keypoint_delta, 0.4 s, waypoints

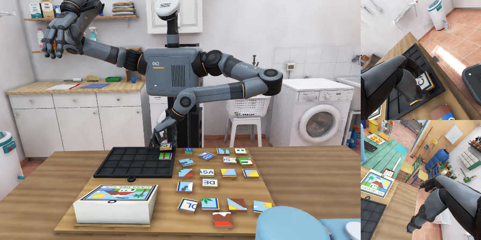R -380 45 838, 0 100 0, -30 0 -96, 96, tips 17 -13 122, 29 106 123, 6 107 125, -18 107 121. L -75 441 927, 6 100 -1, 100 -6 -4, 46, tips 16 -15 123, 26 -78 125, 6 -78 124, -14 -42 57. Base. Camera 497, -1 34 94, 100 3 0

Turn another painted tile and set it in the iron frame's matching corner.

R500500500i500500500m500500500r500500500 L501502506489501499519500498t501493500i500503499m500504499r500501501 B500500500
